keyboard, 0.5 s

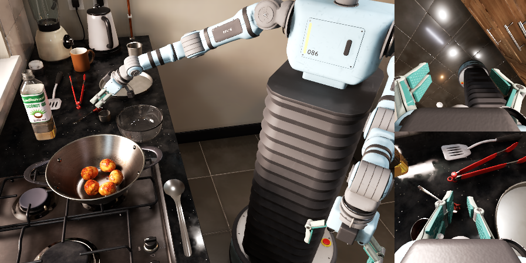R -390 751 1194, -70 71 11, 16 0 99, 30. L 320 676 443, 0 100 0, -84 0 54, 120. Camera 793, 1 61 80, 100 -1 0

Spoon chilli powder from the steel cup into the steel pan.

R> f7
